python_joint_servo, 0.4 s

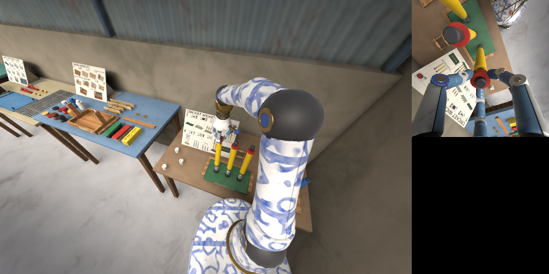R joints -3 19 11 101 -4 60 -89, 492 90 377, 0 0 -100, -24 97 0, 30, tips 0 -23 146, 20 11 146, -21 12 146. Torso joints 575. Base. Camera 18 153 918, 66 2 -75, 2 -100 0
arm.servo_j([-0.051, 0.339, 0.188, 1.770, -0.071, 1.041, -1.551])
arm.gripper.move(0.030)
arm.move_thumb(0.000, -0.023, 0.146)
arm.move_index(0.020, 0.011, 0.146)
arm.move_middle(-0.021, 0.012, 0.146)
torso.move(0.575)
base.move(0.000, 0.000, 0.000)

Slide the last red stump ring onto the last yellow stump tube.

arm.servo_j([-0.054, 0.370, 0.186, 1.808, -0.081, 0.971, -1.542])
arm.gripper.move(0.016)
arm.move_thumb(0.000, -0.004, 0.137)
arm.move_index(-0.005, -0.003, 0.132)
arm.move_middle(0.003, -0.002, 0.132)
